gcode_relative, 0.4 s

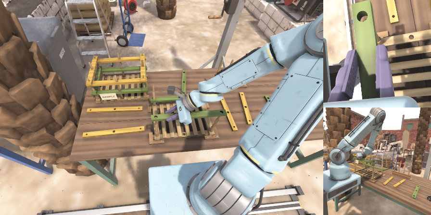R 369 111 211, 1 76 -65, 100 0 0, 25. Base. Head -6 54. Camera 13 178 756, 58 -6 -81, -10 -100 0

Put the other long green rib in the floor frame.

G91 G1 X0.3 Y0.4 Z-37.6 A0.0 B0.0 C0.0 S15.1
